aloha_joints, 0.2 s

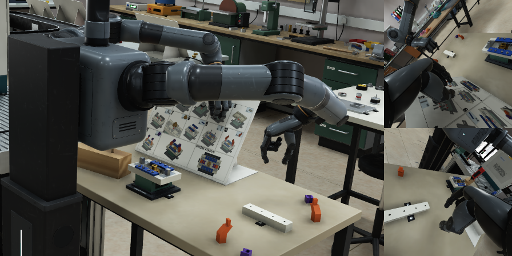R joints 79 82 -99 81 -41 87 54, 480 -309 162, 0 1 -100, -62 78 1, 22, tips 17 20 124, 26 73 125, 6 44 75, -13 41 67. L joints 89 48 -78 86 130 -66 -62, 560 5 208, 0 0 -100, 34 94 0, 19, tips 17 -29 123, 25 -64 125, 6 -64 125, -13 -41 67. Torso joints 700. Base. Camera -892 -1221 734, 71 64 -29, 69 -72 8
[1.553, 0.836, -1.368, 1.507, 2.271, -1.159, -1.078, 0.19, 0.017, -0.029, 0.123, 0.025, -0.064, 0.125, 0.006, -0.064, 0.125, -0.013, -0.041, 0.067, 1.380, 1.425, -1.722, 1.410, -0.719, 1.516, 0.944, 0.23, 0.017, 0.020, 0.124, 0.026, 0.073, 0.125, 0.006, 0.044, 0.075, -0.013, 0.041, 0.067, 0.700, 0.000, 0.000, 0.000]

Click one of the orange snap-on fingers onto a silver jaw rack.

[1.552, 0.835, -1.367, 1.506, 2.271, -1.161, -1.078, 0.20, 0.017, -0.029, 0.123, 0.025, -0.065, 0.125, 0.006, -0.064, 0.125, -0.013, -0.041, 0.067, 1.342, 1.356, -1.732, 1.197, -0.740, 1.613, 0.788, 0.23, 0.017, 0.020, 0.124, 0.026, 0.073, 0.125, 0.006, 0.044, 0.074, -0.013, 0.041, 0.067, 0.700, 0.000, 0.000, 0.000]
